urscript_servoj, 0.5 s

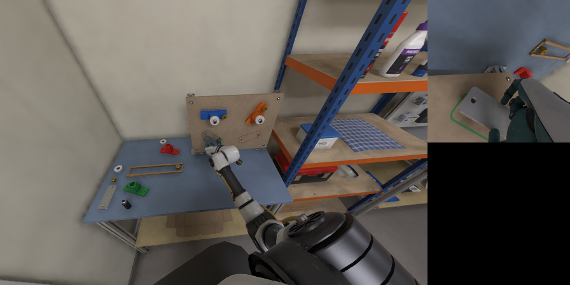R joints 13 14 93 16 -42 -130, 612 -358 975, 89 -44 -4, 29 64 -71, 28, tips 16 18 108, 17 77 108, 6 45 63, -10 43 56, -22 42 51. Torso joints 434. Base. Head -30 42. Camera 65 -46 1544, 64 -37 -67, -50 -87 0
servoj([0.2245, 0.2420, 1.6146, 0.2772, -0.7407, -2.2637])
rq_move(181)
set_thumb([0.016, 0.018, 0.108])
set_index([0.017, 0.077, 0.108])
set_middle([0.006, 0.045, 0.063])
set_ring([-0.010, 0.043, 0.056])
set_little([-0.022, 0.042, 0.051])
set_torso([0.434])
set_base([0.000, 0.000, 0.0000])
set_head([-0.5212, 0.7321])

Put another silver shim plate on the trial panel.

servoj([0.2419, 0.2527, 1.5765, 0.3163, -0.7010, -2.2997])
rq_move(221)
set_thumb([0.016, 0.034, 0.102])
set_index([0.019, 0.060, 0.102])
set_ring([-0.011, 0.044, 0.055])
set_base([0.000, 0.000, -0.0002])
